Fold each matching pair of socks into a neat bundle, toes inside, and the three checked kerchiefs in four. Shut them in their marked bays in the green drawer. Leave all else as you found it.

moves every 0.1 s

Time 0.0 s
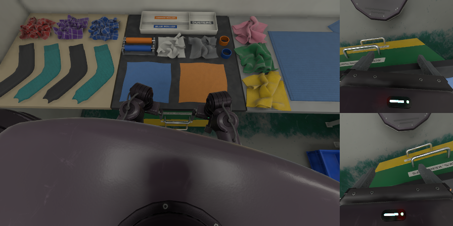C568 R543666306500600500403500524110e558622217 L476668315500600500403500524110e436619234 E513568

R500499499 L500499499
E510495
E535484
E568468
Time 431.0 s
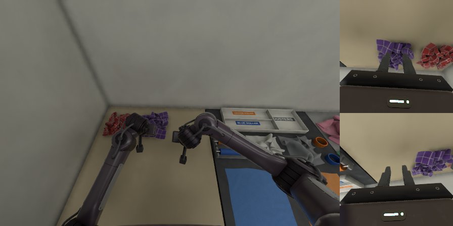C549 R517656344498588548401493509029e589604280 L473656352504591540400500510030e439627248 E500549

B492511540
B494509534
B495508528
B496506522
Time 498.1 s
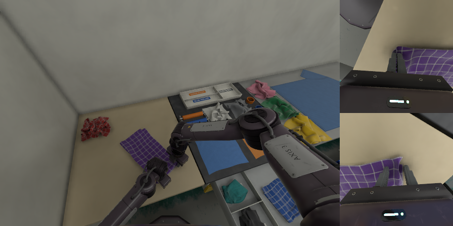C549 R509698330495600499572502430037e562579305 L489695306499600508428494570002e436627229 E500549

R501500498500500500497
hold
R501501499500500499497
hold
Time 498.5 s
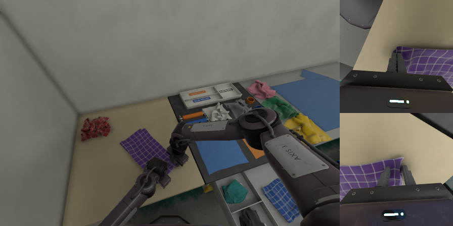C549 R509698330495600499572503430032e562579305 L489695306499600508428494570002e436627229 E500549

R501500498499500500497
hold
R501501499500500500497
hold
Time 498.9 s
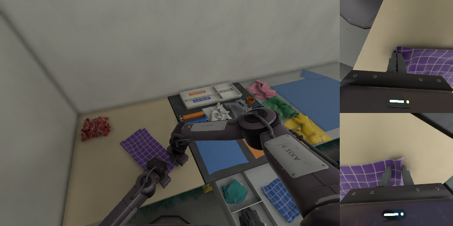C549 R509698330495600498572503430026e563579305 L489695306499600508428494570002e437627229 E500549

R501501498500500499497
hold
R501501498499500500497
hold
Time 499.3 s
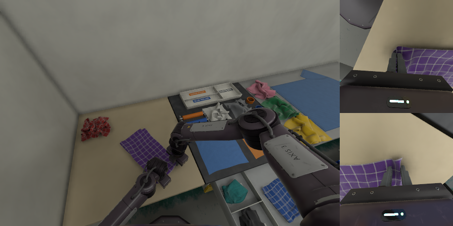C549 R509698330495600498572502430021e562579305 L489695306499600508428494570002e437627229 E500549

R502501498500500500497
hold
R502501498500500499497
hold
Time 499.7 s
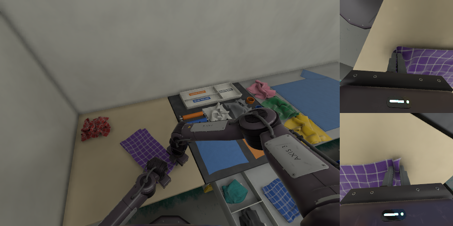C549 R509698330495600499572503430015e563579305 L489695306499600508428494570002e437627229 E500549

R501501498499500500497
hold
R501501498500501500497
hold
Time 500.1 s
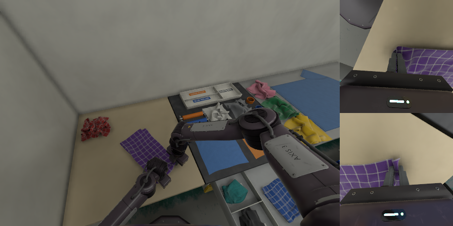C549 R509698330495600499571503430012e563579305 L489695306499600508428494570002e437627229 E500549

hold
hold
R502501498499500499497
R502501498499500499497
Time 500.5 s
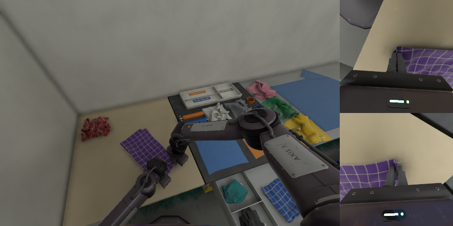C549 R509698330495600498571502430008e563580305 L489695306499600508428494570002e437627229 E500549

R501501498500500500497
hold
hold
hold
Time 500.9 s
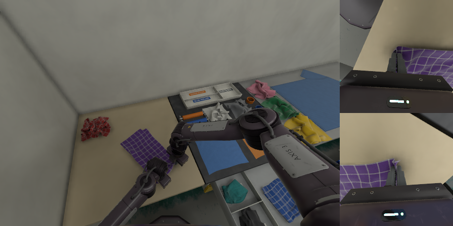C549 R509698330495600499571503430003e563580305 L489695306499600508428494570002e436627229 E500549

R501500498499500499497
R501499498
R501497499500500500500
R501495499500500500504 L500498499
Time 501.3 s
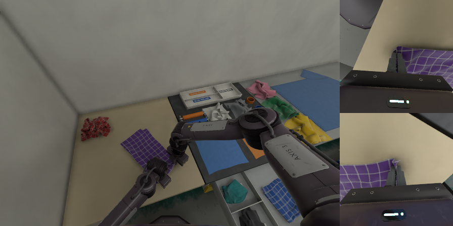C549 R510698330496600498571502430003e563579305 L489695306499600508428494570002e437627229 E500549

R500492500 L500495499
R499490500 L500491499
R499490500 L499489499
R499490500e500492503 L499488500
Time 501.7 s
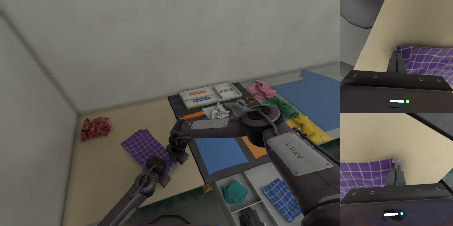C549 R509694330496600498571502430003e564577306 L488691306499600508428494570002e436627229 E500549

R499489500 L500489500
R499490500 L500489500
R500494500 L500493499
hold
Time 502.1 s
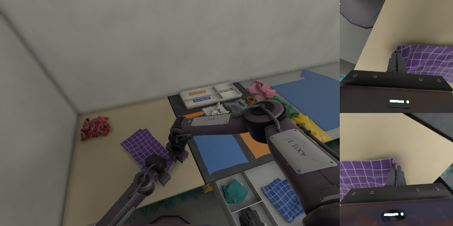C549 R509690331496600498571502430003e564574307 L488687307499600508428494570002e435627229 E500549

hold
hold
R497489501502500502500 L497487502503502500500
R494479504504500504500 L495475505506503500500
R494475506504500505500 L494471505507503500500
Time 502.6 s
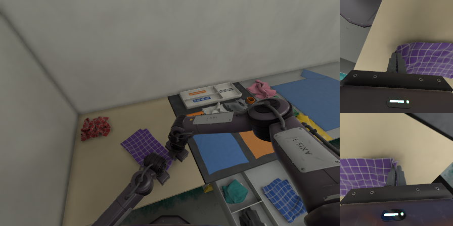C549 R507686331493600501571506430003e567571307 L487682308500599512430491571002e432627229 E500549

R494476505504500505500 L493472505506503500500
R494476505504500504500 L493471506506503500500
R494476505504500504500 L494472506507503501500
R494475505504503504500 L492473508506505502500
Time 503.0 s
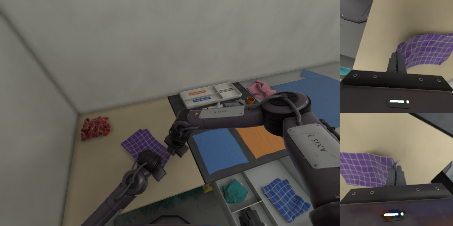C549 R505675334486599507570515431003e573566307 L484669311500598522433484573002e425625231 E500549

R494475504503505504500e509486500 L490473509504506502500
R494474504503505504500 L490474509503506501500
R494475504504505503500 L490474510503506502500
R494475504504505503500 L490474510503506502500
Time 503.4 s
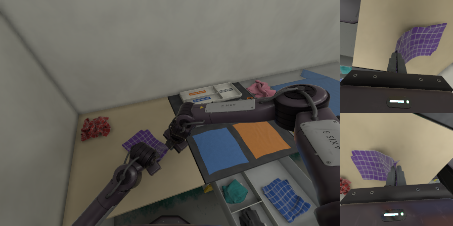C549 R502664337482597514564522426003e577561307 L480658315500596527441478578002e424625231 E500549

R494475504504505503500 L489474510503506502500
R495474505504506503500 L489474509503506502500
R494474504504506503500 L490473510504507502500
R494475504504505503500 L490473510504507502500
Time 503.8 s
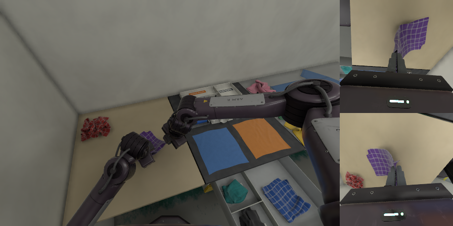C549 R499653339479595521556530423003e580557306 L475647320501595532449473582002e427626232 E500549

R495474504504506504500 L491474510504506502500e506502510
R501472501505509504500 L496472511505507503500e502501516
R507469499506512505500 L502469511507508504500e500500520
R510468497506514505500 L505467511508508504500e501499520
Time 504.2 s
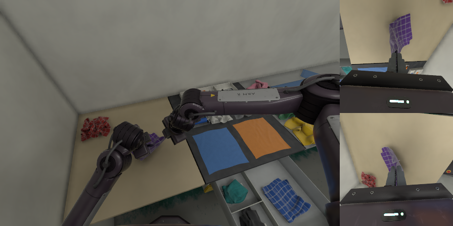C549 R500641340476592531543539419003e585553304 L473634325501592539460464584002e428626237 E500549

R510467497506515505500 L506467511508509504500e503499520
R510468497506515505500 L506468511508509504500
R510468498506515505500 L505468511508508503500
R509468498506514505500e507485495 L505468512508508503500
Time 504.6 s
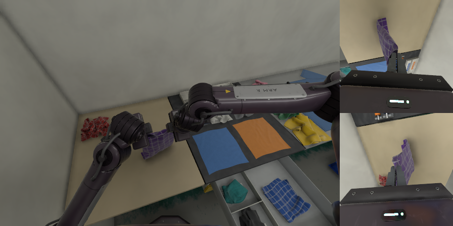C549 R504627339478587545521549415003e591548302 L475620331501587550473452584002e429626246 E500549

R510468497506514505500 L505467512508509504500
R510468497506514505500 L505467511508509504500
R510470497505514505500 L505470510508508503500
R506481498503509503500 L503481506505504502500
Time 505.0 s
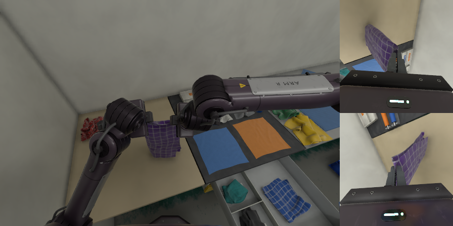C549 R508613338482581556499557418003e593541300 L478606336504580559487442580002e433625254 E500549

L501493501502501501500
hold
hold
R500499498501500500500
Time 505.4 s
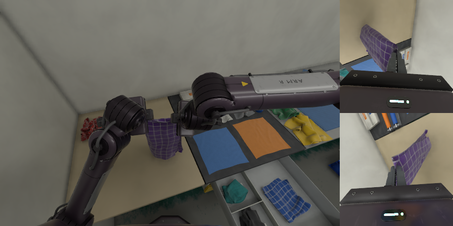C549 R509612338483580558496558418003e593540300 L478604337504579561488440579002e433624255 E500549

R500499498
hold
L500500498
L500500498
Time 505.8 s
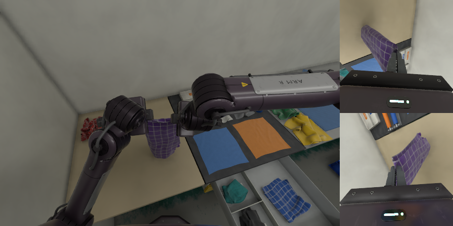C549 R509611338483579558496558419003e592540300 L478604336504579561488440579002e433624255 E500549

hold
hold
hold
hold
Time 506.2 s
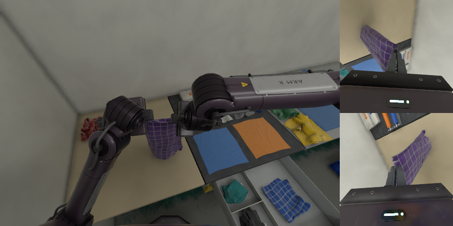C549 R509611338483579558496558419003e592540300 L478605336504579561488440579002e433624255 E500549

hold
B501500497
B503499490
B507497481
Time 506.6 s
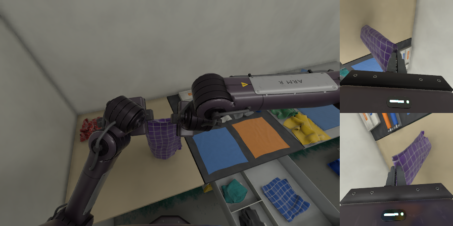C549 R509611339483579558496559419003e593540300 L478604336504579561488440579002e433624255 E500549

B510496473
B513495466
B515494458
B518493451
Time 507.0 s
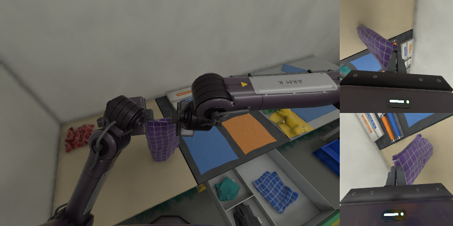C549 R509612339483580558496558419003e593540300 L478605337504579561488440579002e433624255 E500549

B520492444
B522491438
B523491433
B525490429
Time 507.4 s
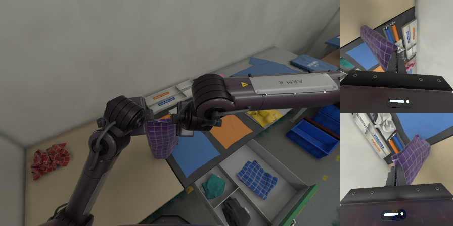C549 R509611339483580558496558419003e593540300 L478605336504579561488440579002e433624255 E500549

B527489426
B528488422
B528488420
B529487418
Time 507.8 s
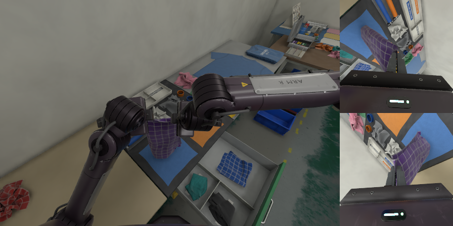C549 R509612338483580558496558419003e593540300 L478605336504579561488440579002e433624255 E500549

B529487418
B529488419
B528488420
B527488423
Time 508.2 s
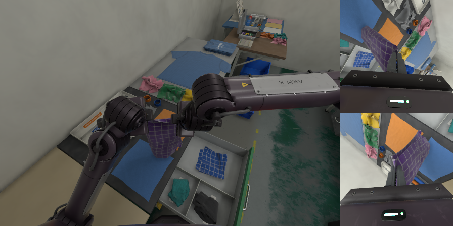C549 R509612338483580558496558419003e593540300 L478605336504579561488440579002e433624255 E500549

B526489426
B525490429
B524490434
B522491440
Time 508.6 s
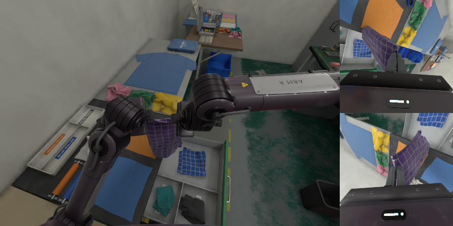C549 R509611338483579558496558419003e592540300 L478605336504579561488440579002e433624255 E500549

B519492445
B517494451
B515495459
B512495467
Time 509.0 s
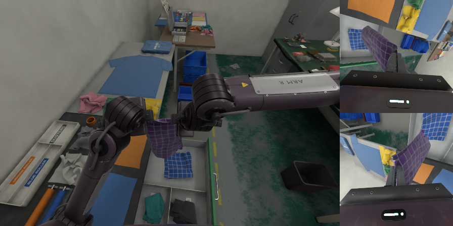C549 R509611338482579558496558419003e592540300 L478604336504579561488440579002e432624255 E500549

B509496475
B506498482
B503499490
hold
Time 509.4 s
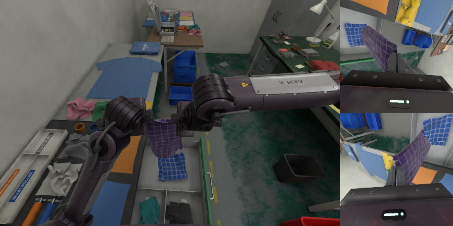C549 R509612338482579558496558419003e592540299 L478605336504579561488440579002e432624254 E500549

hold
hold
hold
hold
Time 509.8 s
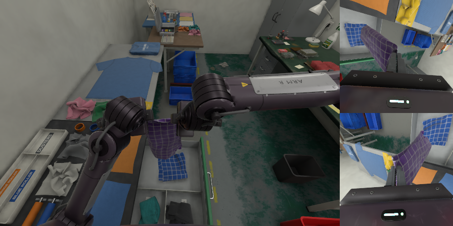C549 R509611338483579558496559419003e593540300 L478604336504579561488440579002e433624255 E500549

hold
hold
hold
hold
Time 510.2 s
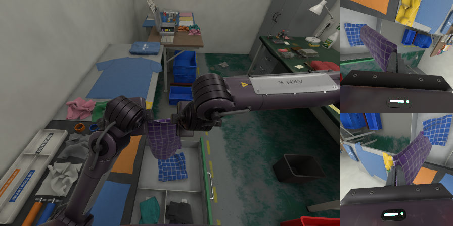C549 R509612338483579558496558419003e592540300 L478604336504579561488440579002e433624255 E500549

hold
hold
hold
hold
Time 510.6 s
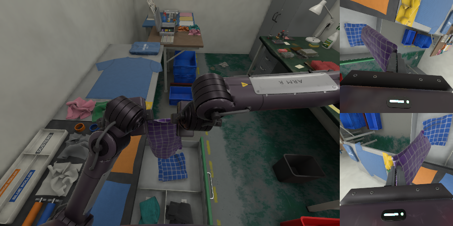C549 R509611338483579558496558419003e592540300 L478605336504579561488440579002e433624255 E500549

hold
hold
hold
hold
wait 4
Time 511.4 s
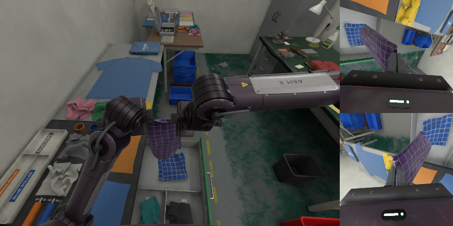C549 R509611338483579558496558419003e592540300 L478605336504579561488440579002e433624255 E500549

R503508492498501500500 L503508493498501500500
R506517484497501500500 L506517486496502501500
R508520481497501499500 L507520483496502501500
R508519481496502499500 L507519484496503501500
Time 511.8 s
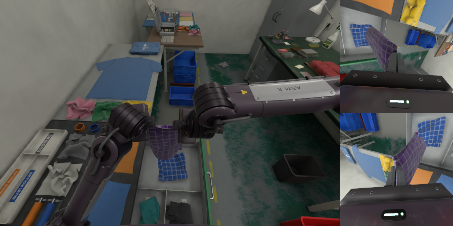C549 R511617333484582556495556417003e593543300 L480610332504582557490443582002e431625251 E500549

R507520482495502500500 L507520484496503501500
R507520483496501499500 L507520484496502501500
R508520482496501499500 L507520484496502501500
R507519482496502500500 L507520484495503501500
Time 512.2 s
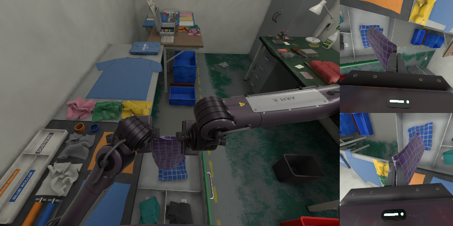C549 R514626326486585550494550414003e594548300 L483620326505585552494448585002e428625246 E500549

R507520482496502500500e502507500 L507520484495503500500
R508520481496502499500e501508499 L507520484496502500500
R507519481496501499500e503510499 L507520484496502501500e495499491
R507519482496501500500 L506520485496503501500
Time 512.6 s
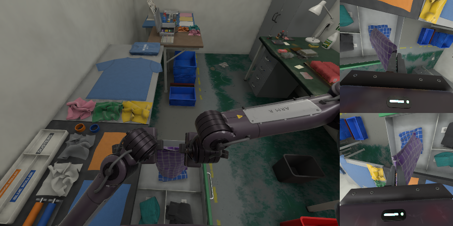C549 R518636319488588545492545411003e595552300 L486629319506589546498454589002e426625241 E500549

R508520482496502500500 L507520484495503501500
R507518484496502499500 L507517485496502501500
R504511489 L504511490
L500504496499501500500
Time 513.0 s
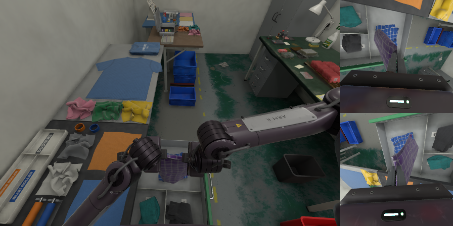C549 R520643313489591541490540409003e596556299 L489636314506591541501459591002e424625238 E500549

hold
hold
hold
hold
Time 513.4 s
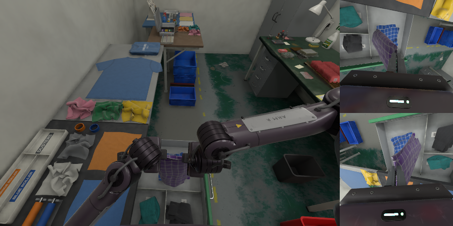C549 R520643313489591541490540409003e596556299 L489636314507591540502460591002e425625237 E500549

L500499500
R499499499
hold
R499500499 L499499499
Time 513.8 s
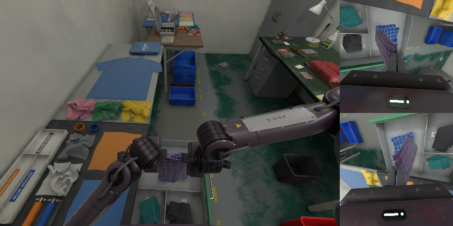C549 R520643313489591541490540409003e596556299 L489636314507591540502460591002e425625237 E500549

hold
hold
hold
hold
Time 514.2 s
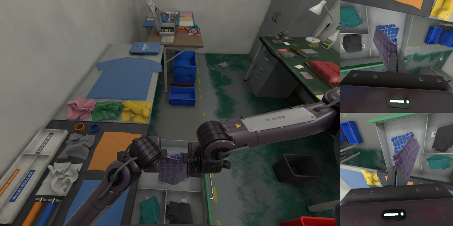C549 R520643313489591541490540409003e596556299 L489636314507591540502460591002e425625237 E500549

hold
R500507501499500498500 L500508502
R500516504498500497500 L500517505499500500500
R500520506497500496500 L500520506
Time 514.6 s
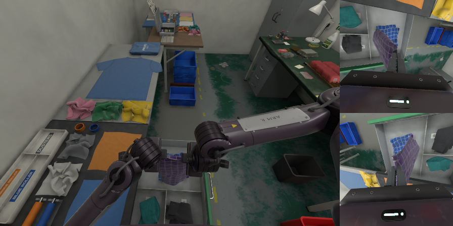C549 R520647314491591540491539408003e594558300 L489640315506592540502460592002e425625237 E500549

R500519507498500496500 L500519506499500500500
R500517508499500497500 L500517508
R500514511e496502502 L500515510
R501514512500500499500e497503501 L501514511500500500500
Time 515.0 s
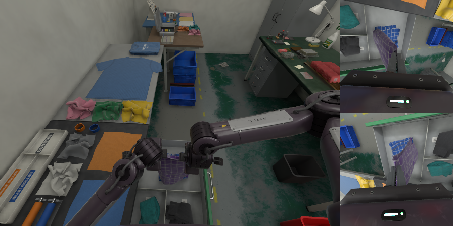C549 R520654318496593537493537407003e591561301 L489648319506592539502461592002e425625237 E500549

R500514512 L501514512499500500500
R500514511 L500514512
R501514512500500499500 L500514512
R501514512 L500514512
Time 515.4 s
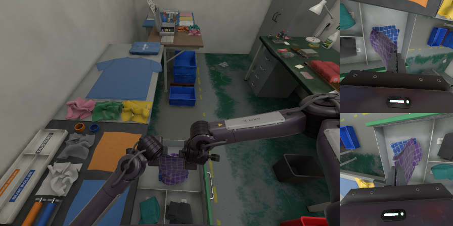C549 R521661324497593537494537407003e590563302 L489654325506592538502462593002e428626238 E500549

R500514512 L500514512
R500514513500499500500 L500514513
R500514514 L501514514500500500500
R501514515 L501514515
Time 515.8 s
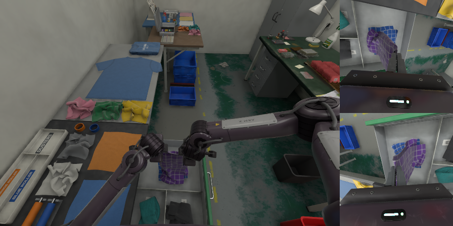C549 R521668330497593537494537407003e589566302 L489661331506593537502462593002e431626241 E500549

R501514515 L501514515
R501514514e495503502 L500514515
R500515514501500501500 L500515514
R500514515 L500514514
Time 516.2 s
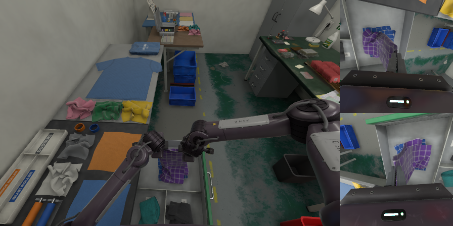C549 R521675337497593537494537407003e587569302 L490668338506593537502462593002e433626245 E500549

R500514515501500500500 L500514514
R500514515 L500514515
R500515514 L500515515
R501514515 L500515515
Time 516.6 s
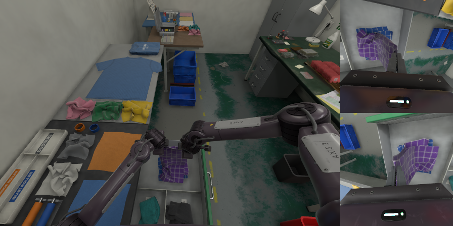C549 R521682344497592538494538408003e584572302 L490675345506593537502462593002e435626250 E500549

R501514515501500500500 L501514515
R500514514 L501514514
R501514514 L500514513
R500514514e486507502 L500514514
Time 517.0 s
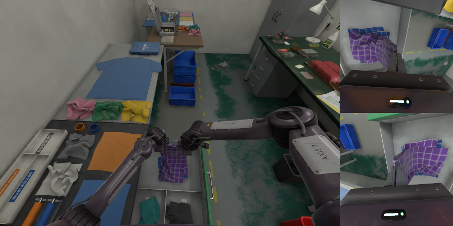C549 R522688351497592538494538408003e580576302 L490681352506593537502462593002e438625255 E500549

R500514514 L500514514
R500513514 L500514514
R501514513 L500513514
R501514514499500500500 L501513514
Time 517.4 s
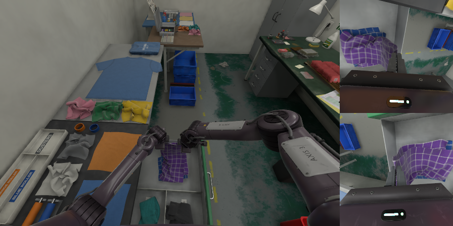C549 R522695357497592538494538408003e574580303 L491688359506593537502462593002e441623261 E500549

R500514514 L500514514
R500513514 L500514514
R500512512 L500513512
R500507507 L500507507
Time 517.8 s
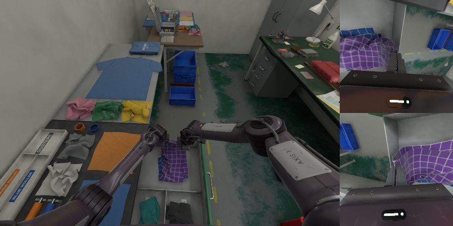C549 R522701364497593537494537407003e567585302 L491695365506593537502463593002e445621267 E500549

hold
hold
R501498499
hold
